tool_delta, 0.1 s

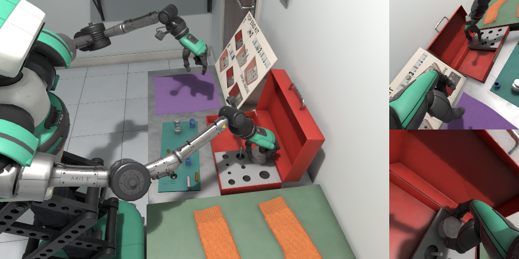R 191 767 654, 1 100 1, 99 -2 11, 44, tips 15 15 124, 24 75 125, 6 75 125, -11 43 56, -22 42 51. L -17 642 965, 0 100 0, -91 0 40, 28, tips 15 -17 125, 15 -77 126, 6 -43 74, -10 -40 66, -21 -39 60. Base. Camera 836, -2 70 71, 100 3 0

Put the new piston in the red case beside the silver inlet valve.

R501500504502498500485t502526494i499486497m500486496r500500500l500500500 L500500500500500500499t500500500m500500500r500499499l501500499
